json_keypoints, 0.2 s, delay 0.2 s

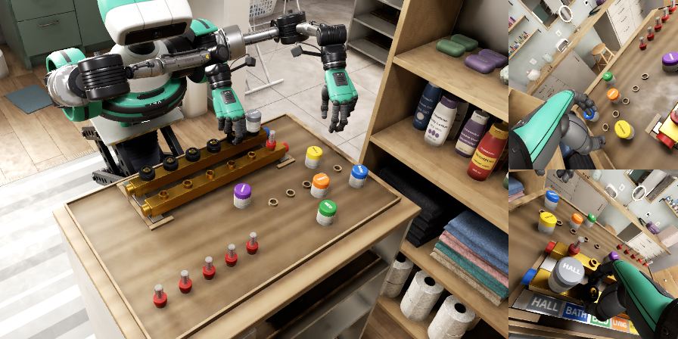R 398 119 941, 0 1 -100, 98 -18 0, 33, tips 14 24 124, 24 71 125, 7 72 125, -10 40 60, -21 40 54. L 575 307 1023, 0 -1 -100, -94 33 0, 47, tips 15 -16 124, 24 -78 125, 6 -78 125, -10 -40 66, -21 -39 59. Base. Camera 1216 -487 1707, -57 49 -66, 60 80 6
{"right": {"points": [397.4, 118.6, 1060.6, 372.0, 124.1, 940.5, 423.8, 114.4, 940.7], "thumb": [13.5, 24.0, 124.0], "index": [24.1, 71.5, 125.2], "middle": [6.7, 72.0, 125.2], "ring": [-9.8, 40.0, 59.5], "little": [-21.0, 40.1, 53.9]}, "left": {"points": [575.0, 307.6, 1142.7, 543.1, 317.9, 1022.7, 606.6, 295.5, 1022.7], "thumb": [15.4, -15.6, 124.2], "index": [23.9, -78.2, 125.4], "middle": [6.3, -77.7, 125.3], "ring": [-9.6, -40.3, 65.9], "little": [-21.0, -39.2, 59.5]}, "base": [0.0, 0.0, 0.000]}

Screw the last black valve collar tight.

{"right": {"points": [397.8, 121.4, 1061.1, 383.9, 134.0, 941.0, 412.0, 108.1, 941.2], "thumb": [14.8, 29.5, 122.9], "index": [23.6, 68.5, 124.7], "middle": [6.3, 69.0, 124.7], "ring": [-9.8, 41.1, 57.4], "little": [-20.6, 40.4, 52.3]}, "left": {"points": [574.9, 307.6, 1142.9, 542.9, 317.8, 1022.8, 606.6, 295.3, 1022.9], "thumb": [15.7, -15.5, 124.1], "index": [23.9, -78.6, 125.0], "middle": [6.2, -78.4, 125.5], "ring": [-9.6, -40.3, 65.7], "little": [-20.8, -39.3, 59.5]}}
